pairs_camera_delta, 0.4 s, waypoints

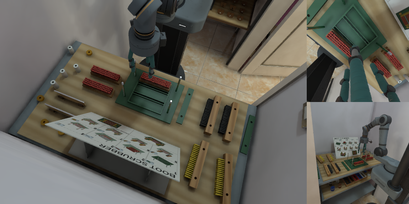R -39 -138 790, -5 40 91, -37 84 -39, 70. Base. Camera 838, 5 -41 -91

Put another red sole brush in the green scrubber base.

position x=-163 y=+17 z=-7 rotation rx=+0.4 ry=+0.0 rz=+0.1 grip=-1 | base forward=+0 left=+0 turn_left=+0.0
